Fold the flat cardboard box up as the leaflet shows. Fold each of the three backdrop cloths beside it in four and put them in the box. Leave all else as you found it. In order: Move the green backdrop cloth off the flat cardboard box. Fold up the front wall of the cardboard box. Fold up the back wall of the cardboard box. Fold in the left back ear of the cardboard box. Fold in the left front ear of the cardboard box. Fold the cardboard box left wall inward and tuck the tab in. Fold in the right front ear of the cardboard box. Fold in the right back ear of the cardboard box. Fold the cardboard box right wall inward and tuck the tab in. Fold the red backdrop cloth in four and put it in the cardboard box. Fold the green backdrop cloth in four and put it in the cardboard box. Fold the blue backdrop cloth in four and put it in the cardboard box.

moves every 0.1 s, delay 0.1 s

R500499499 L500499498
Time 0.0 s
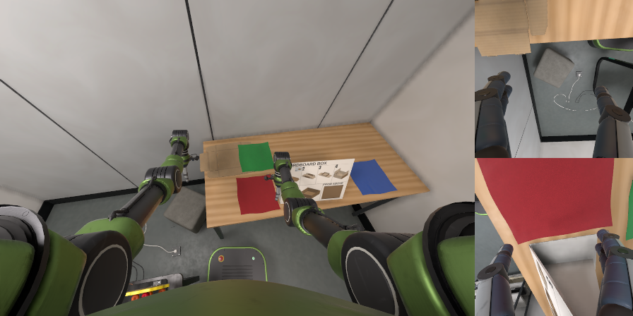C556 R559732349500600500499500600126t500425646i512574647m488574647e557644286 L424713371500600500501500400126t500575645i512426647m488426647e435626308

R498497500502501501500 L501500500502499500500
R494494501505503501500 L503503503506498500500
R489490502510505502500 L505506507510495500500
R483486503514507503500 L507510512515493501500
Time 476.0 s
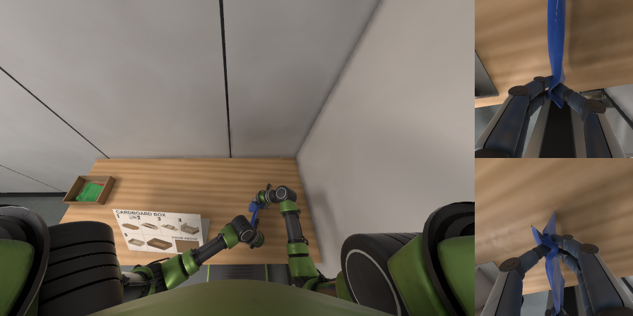C556 R533722319490599503594510466000t500489645i512502646m488502647e555654226 L514722275488599505591513462000t500508645i512497647m488497647e432655233

R510498503502518502500 L481499519504520507500
R509499501502518502500 L480499520504520507500
R509499501501518502500 L480499521504521506500
R508499500501518501500 L481499522505521506500
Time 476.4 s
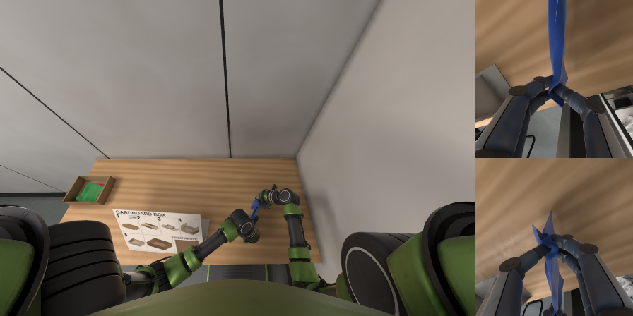C556 R536721320489599506586513450000t500489645i512502646m488501647e554654223 L508721281483598511581520445000t500508645i512497647m488497647e434655233

R507499500501518501500 L482500523505521505500
R506500499502518501500 L482500524505521505500
R506500499502519502500 L483500525504521504500
R505500498502519501500 L483500526504522504500
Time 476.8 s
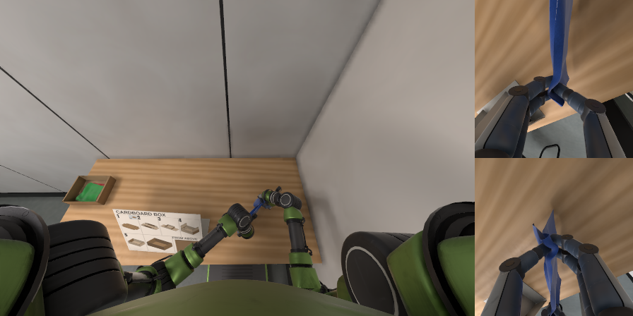C556 R538721321489599510572515432000t500489644i512502646m488501647e554653218 L501721290481596522562529427000t500508645i512497647m488497647e436655234

R504500498502519501500 L483501528504522503500
R502500498502518501500 L484501529504522502500
R502501497502518501500 L485501530503522502500
R501502497502518501500 L486502530503522502500
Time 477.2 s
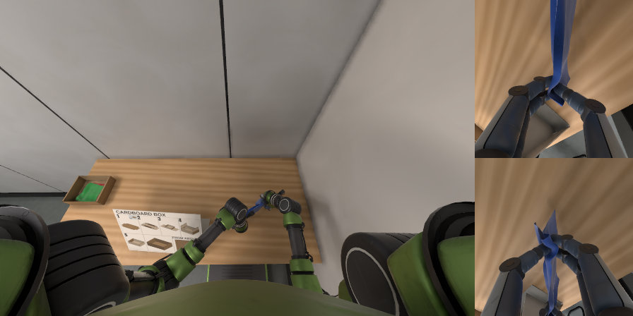C556 R540721320490598514556517419000t500489644i512502646m488501647e555651213 L496722299485594530542533416000t500508645i512497647m488497647e439655235

R500503497501518500500 L487502530503521502500
R499502497501516500500 L489502526503518501500
R498501498501512500500 L492501521502514501500
R499500498501508500500 L495501512501509501500
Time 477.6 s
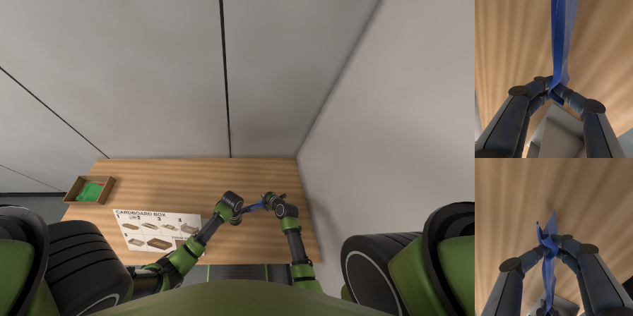C556 R540722320492598516541518411000t500489644i512502646m488501646e557651211 L493722308491593535524536410000t500508645i512497647m488497647e441656237

R499500499501504500500
hold
L499500500
hold
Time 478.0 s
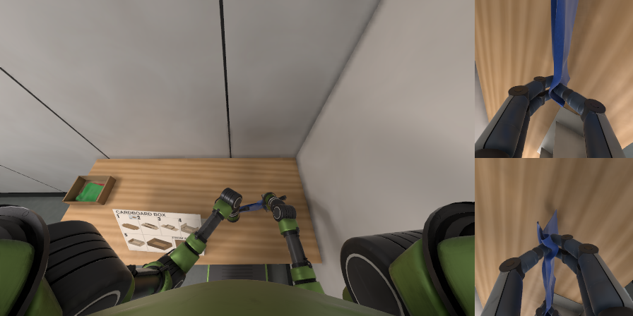C556 R539722320493598518535519408000t500489644i512502646m488501646e558650210 L492723311493593536516537408000t500508645i512497647m488497647e442656238

hold
hold
hold
hold
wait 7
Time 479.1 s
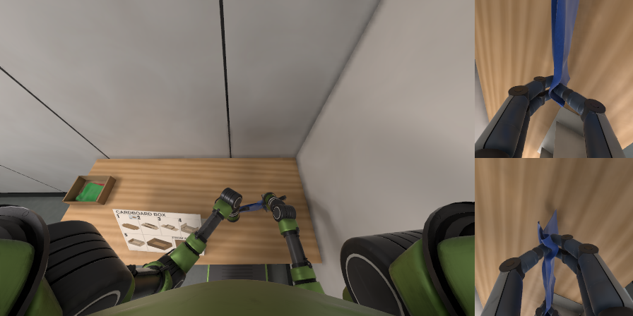C556 R539723320493598518535519408000t500489644i512502646m488501646e558650210 L492723311493593536516537408000t500508645i512497647m488497647e442656238

hold
hold
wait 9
R501502497 L500502497
R501505494 L501505494
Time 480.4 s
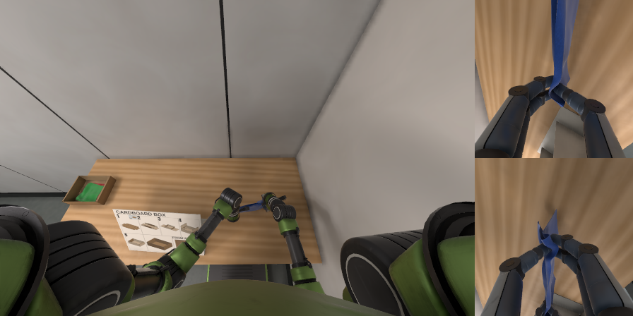C556 R540723319493598518535519408000t500489644i512502646m488501646e558650210 L492723311493593536516537408000t500508645i512497647m488497647e442656238

R502509489 L501509489
R502512486 L502512486
R502514484 L502514483
R503515483 L502515482
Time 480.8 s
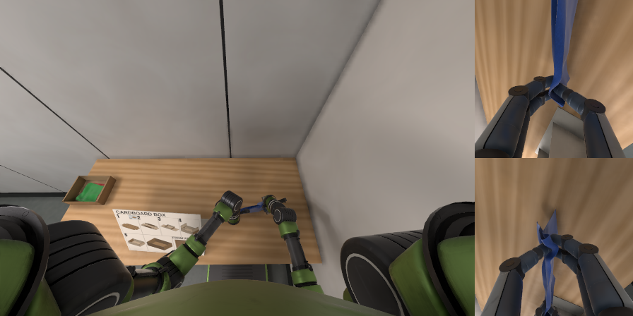C556 R540726316493598518535519408000t500489644i512502646m488501646e558649208 L492726307493593536516537408000t500508645i512497647m488497647e441656236

R503516482 L502515482
R503516482 L502516483
R503516483 L502516483
R503516483 L503516483
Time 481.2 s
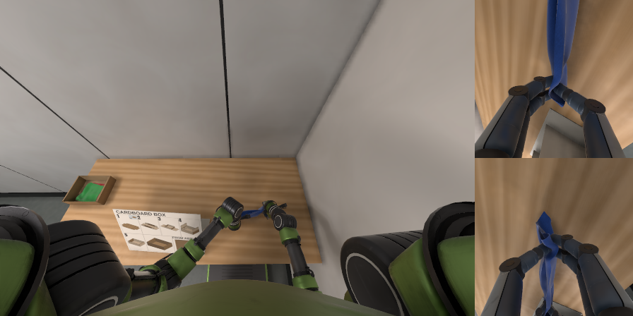C556 R541731311493598518535519408000t500489644i512502646m488501646e558648205 L493731303493593536516537409000t500508645i512497647m488497647e439656235

R503516483 L503515482
R503515483 L503515482
R503515483 L502515482
R503515482 L502515483
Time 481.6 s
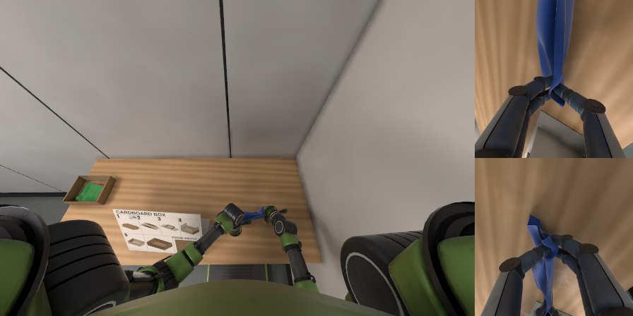C556 R542736306493598518535519408000t500489644i512502646m488501646e558647203 L494736297492593536516537409000t500508645i512497647m488497647e437655234

R503515482 L502516483
R503516483 L502516482
R503516483 L502515482
R503516483 L502515482
